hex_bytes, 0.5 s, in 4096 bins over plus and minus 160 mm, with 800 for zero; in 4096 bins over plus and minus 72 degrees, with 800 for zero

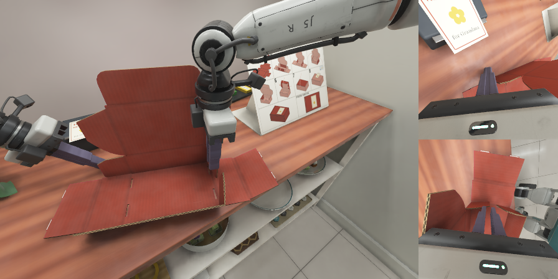R 9 317 295, 0 100 3, 21 3 -98, 14. L -307 362 327, 51 81 29, 82 -56 11, 0. Base. Camera 393, 0 64 77, 100 0 0

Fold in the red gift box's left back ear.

800800800800800800E4E55199B82C7F57D57F2FFF800800800
